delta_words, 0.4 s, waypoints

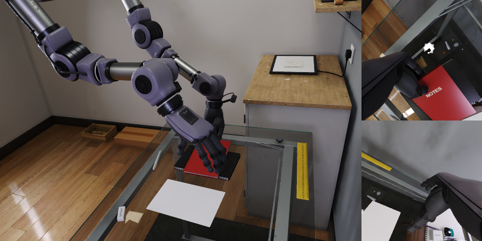R 7 413 580, 0 100 0, 85 0 -52, 96, tips 15 -12 123, 26 105 124, 5 106 125, -16 106 122, -40 102 103. L 68 603 930, -31 63 -71, -25 -78 -57, 14, tips 13 -27 124, 21 -56 126, 5 -56 126, -12 -57 123, -31 -61 111. Base. Camera 603, -5 47 88, 99 10 0

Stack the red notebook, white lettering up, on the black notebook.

R right 0 L up 2 near 3 tipaway 6 tipright 2 open 23t502509500i502481498m500484499r498481498l497488498 B500500500
